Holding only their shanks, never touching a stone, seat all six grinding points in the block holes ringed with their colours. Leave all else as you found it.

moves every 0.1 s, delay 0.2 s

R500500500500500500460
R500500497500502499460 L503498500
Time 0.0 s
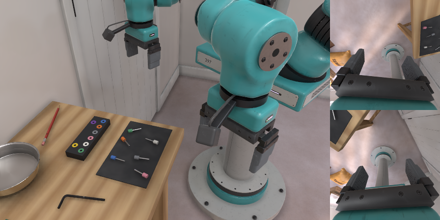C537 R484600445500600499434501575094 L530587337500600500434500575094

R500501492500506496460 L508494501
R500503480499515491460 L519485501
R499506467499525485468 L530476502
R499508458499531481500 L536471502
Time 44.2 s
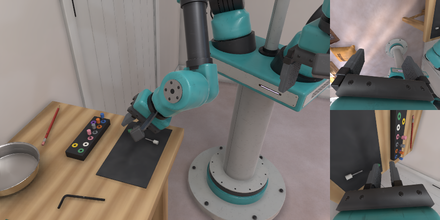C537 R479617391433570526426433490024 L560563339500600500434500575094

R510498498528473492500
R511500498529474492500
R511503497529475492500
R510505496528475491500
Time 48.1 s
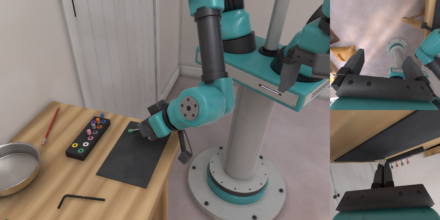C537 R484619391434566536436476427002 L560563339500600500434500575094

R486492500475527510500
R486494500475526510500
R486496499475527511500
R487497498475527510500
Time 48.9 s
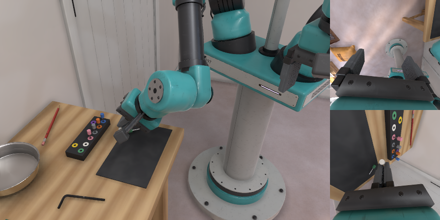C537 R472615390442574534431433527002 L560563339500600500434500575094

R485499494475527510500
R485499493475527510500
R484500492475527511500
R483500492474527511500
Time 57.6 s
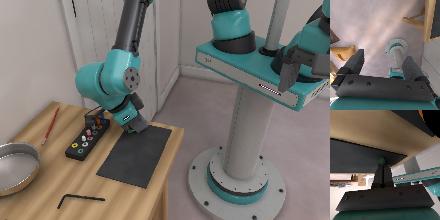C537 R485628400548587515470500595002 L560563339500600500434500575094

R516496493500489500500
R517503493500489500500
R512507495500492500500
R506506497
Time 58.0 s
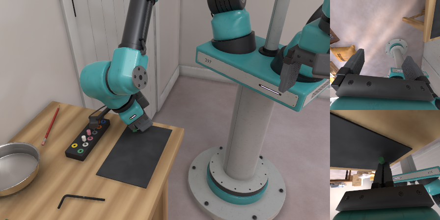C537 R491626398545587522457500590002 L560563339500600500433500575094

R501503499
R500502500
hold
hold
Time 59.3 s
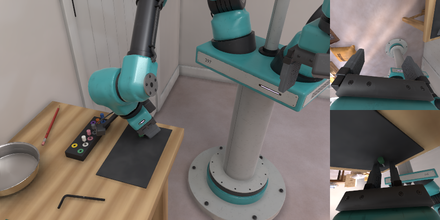C537 R492628397544587523454500589024 L560563339500600500433500575094

R497491498510500483500
R497492498510500482500
R497495499508500485500
R499497499505500490500
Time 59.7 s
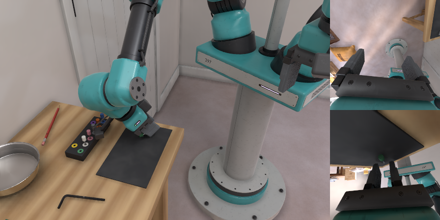C537 R491624397560574532454499589024 L560563339500600500434500575094

hold
hold
hold
hold
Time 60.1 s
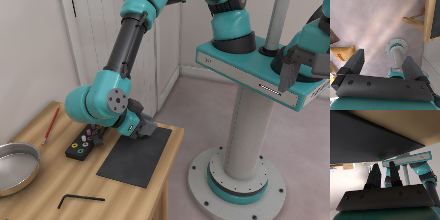C537 R491623396568564536454500589024 L560563339500600500434500575094

hold
R499503500
R499505500
R500507500
R500506500
R500506500
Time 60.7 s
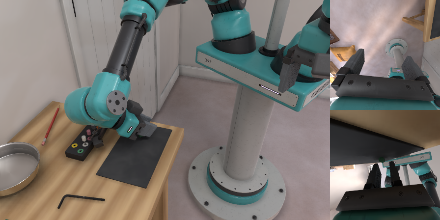C537 R491625396568564536454500589024 L560563339500600500434500575094

R500505500
hold
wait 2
R500500500
R500497500
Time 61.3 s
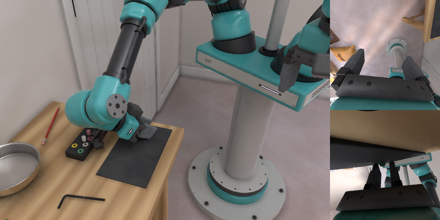C537 R491626396568564536454500589024 L560563339500600500434500575094

hold
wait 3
R500499500
hold
hold
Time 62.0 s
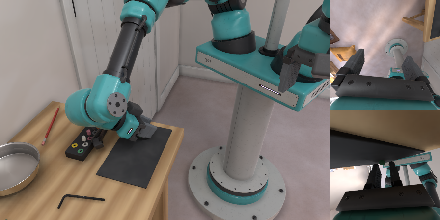C537 R491626396568564536454500589024 L560563339500600500434500575094

hold
R500500500501501500476
hold
R500500500500500500500
hold
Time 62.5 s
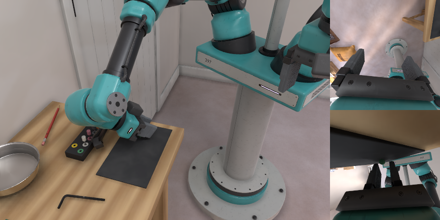C537 R491625396568564536454499589013 L560563339500600500434500575094

hold
hold
R500498500
R499494500500501502500
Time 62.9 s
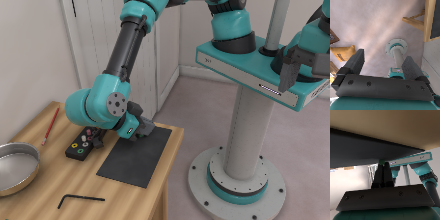C537 R491625396568564536454499589002 L560563339500600500434500575094

R493488496499503509500
R485482491498507520500
R478481487497511528500
R474484485497513533500
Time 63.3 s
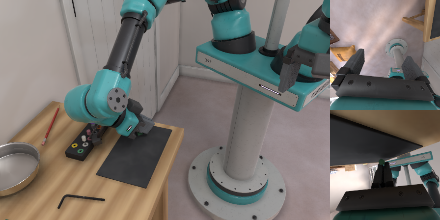C537 R489622395563571533457496590002 L560563339500600500434500575094

R472489483497513535500
R471492483496513536500
R470495483496513536500
R470496483496513535500
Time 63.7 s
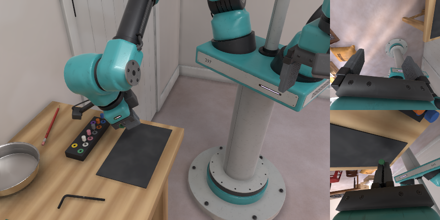C537 R476615388521596520485483597002 L560563339500600500434500575094

R470497482496513536500
R469499482497512536500
R468501483497512535500
R468503483496512534500
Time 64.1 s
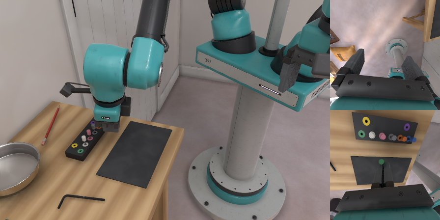C537 R464614382480596517510485598002 L560563339500600500434500575094

R474504486497510528500
R484505492498506518500
R491504496499503510500
hold
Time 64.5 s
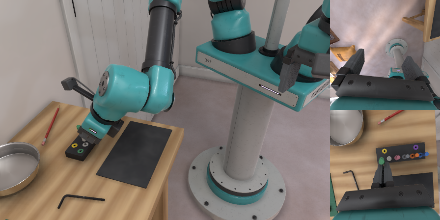C537 R451615376442579521532498595002 L560563339500600500433500575094

hold
R500501501
hold
hold
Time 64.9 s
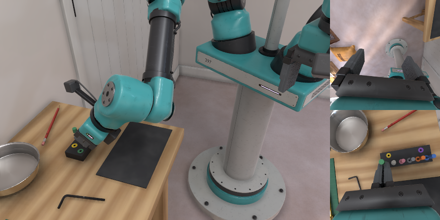C537 R450616375439577521532500595002 L560563339500600500434500575094

hold
R500509500500500500507
R500517500
R500519500
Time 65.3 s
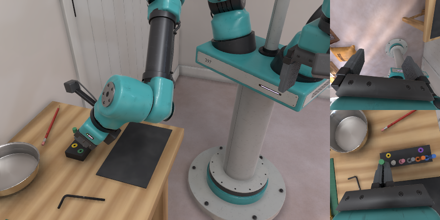C537 R450618375439577521533499595002 L560563339500600500434500575094

R500515500
R500512500
R501509500
R501506500
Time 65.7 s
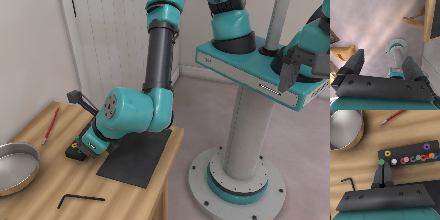C537 R450624375439577521533500595002 L560563339500600500434500575094

R500504500
hold
hold
hold
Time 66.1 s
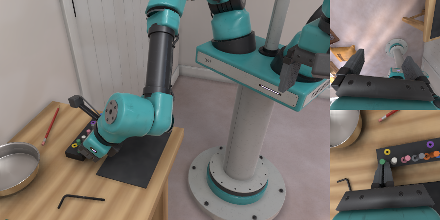C537 R450626375439577521532500595003 L560563339500600500434500575094

hold
R500500500500500500509
hold
R501500499
R501500499500500500509
R500501500500500500509
hold
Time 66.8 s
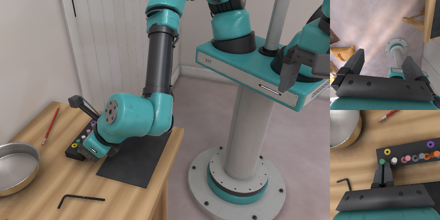C537 R450626375439577521532500595003 L560563339500600500434500575094

R500503500500500500509
R501504500
R502505499
R503506499
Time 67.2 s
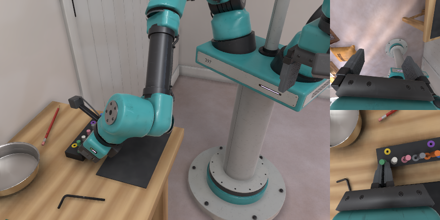C537 R450626375439576521533500595003 L560563339500600500434500575094

R504506499500500500509
R504506499500500499497
R503504500
R501502500
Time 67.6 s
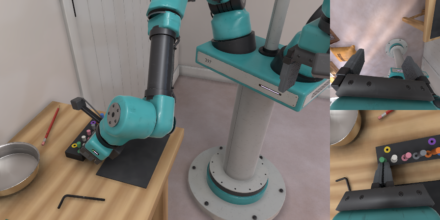C537 R452628375439576521533500594000 L560563339500600500433500575094

L500500500
hold
hold
R500500500
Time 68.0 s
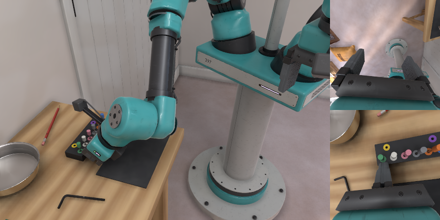C537 R452628375439577521533500595000 L560563339500600500434500575094

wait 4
R503497499500500500540
R508492497500500499540
R517482494499500497540
R525472492498500494540
R530466490496500490540
